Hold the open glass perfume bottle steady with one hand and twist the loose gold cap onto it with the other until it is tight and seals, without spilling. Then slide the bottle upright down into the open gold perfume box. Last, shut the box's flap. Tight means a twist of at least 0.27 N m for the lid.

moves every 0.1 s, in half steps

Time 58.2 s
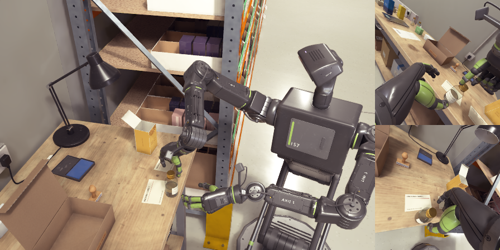C537 R481729491499600499427500568037t515510625i515582626m506543574r490541566l479539560e509662548 L503737469430535563567501574073t515497625i524410626m507409625r490460566l479461559e626725438

R503504502i500489500
R503504502t500509500i500495500
R502504501t500507500i500495500
R502504501t500502500i500496500
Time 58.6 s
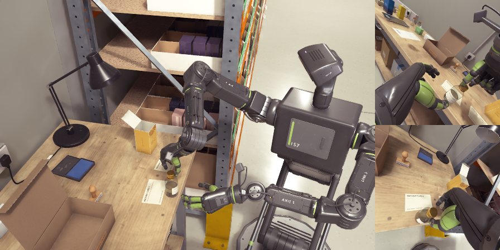C537 R481730491500600499427500568022t515521625i515574626m506543574r490541566l479539560e508662548 L503737469430535563567501574073t515497625i524410626m507409625r490460566l479461559e626725438

R503504502t500499500i500498500
R503504502t501507498i501490498m500500499r500500499l500500499
R503504502t500501500i500498500m500500501r500499500l500501500
R504504500t501509498i501491498m500500499r500500499l500500499
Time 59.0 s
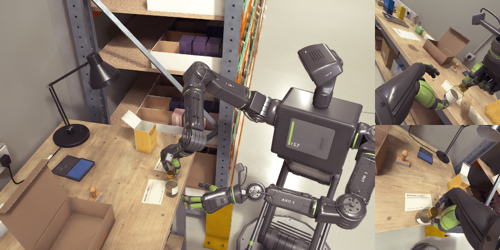C537 R481732492500600500427500568016t516524624i516568625m506543574r490540566l479539559e508663548 L503737469430535563567501574073t515497625i524410626m507409625r490460566l479461559e626725438

R504504500t499498501i499504501m500500501r499500500l500500501
R503504499
R502504501i499505501
R502502501i500502500
